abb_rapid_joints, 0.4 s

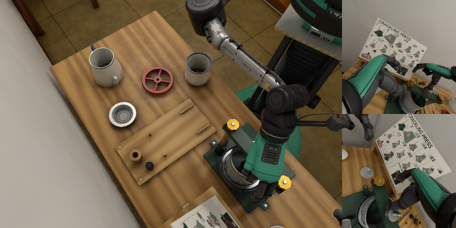R joints 81 18 -72 86 51 -76 44, 564 47 269, 0 0 -100, 93 36 0, 84, tips 24 -3 124, 24 96 126, 6 96 125, -10 41 66, -21 39 60. L joints 23 71 -21 111 100 -30 45, 528 211 322, 15 -89 -42, -99 -17 0, 53, tips 14 -13 125, 23 -80 126, 6 -81 126, -10 -40 66, -21 -39 60. Torso joints 312. Base. Camera 791 -35 917, -33 -27 -91, -58 81 -3
T_ROB_R: MoveAbsJ [80.6,17.9,-72.0,86.2,50.9,-75.7,44.4], vmax, fine, tool0;
T_ROB_R: g_MoveTo 84.1;
T_ROB_R: Set_thumb [24.0,-2.8,124.2];
T_ROB_R: Set_index [23.9,96.1,125.6];
T_ROB_R: Set_middle [6.4,96.4,125.4];
T_ROB_R: Set_ring [-9.7,40.6,65.6];
T_ROB_R: Set_little [-21.1,38.7,59.8];
T_ROB_L: MoveAbsJ [23.3,70.7,-20.8,110.9,100.2,-29.7,45.4], vmax, fine, tool0;
T_ROB_L: g_MoveTo 52.5;
T_ROB_L: Set_thumb [14.4,-12.8,124.6];
T_ROB_L: Set_index [23.5,-80.2,125.9];
T_ROB_L: Set_middle [6.4,-80.6,125.7];
T_ROB_L: Set_ring [-9.8,-40.4,66.2];
T_ROB_L: Set_little [-21.0,-38.7,59.7];
Set_torso [311.8];
Set_base [0.0,0.0,0.0];

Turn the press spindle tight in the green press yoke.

T_ROB_R: MoveAbsJ [80.3,22.9,-71.8,90.8,52.1,-75.5,43.9], vmax, fine, tool0;
T_ROB_R: g_MoveTo 81.8;
T_ROB_R: Set_thumb [10.1,-1.4,124.3];
T_ROB_R: Set_index [23.9,96.3,125.6];
T_ROB_R: Set_middle [6.3,96.6,125.4];
T_ROB_R: Set_little [-20.8,38.6,59.9];
T_ROB_L: MoveAbsJ [23.4,71.1,-20.8,111.4,99.9,-29.5,46.1], vmax, fine, tool0;
Set_torso [310.7];
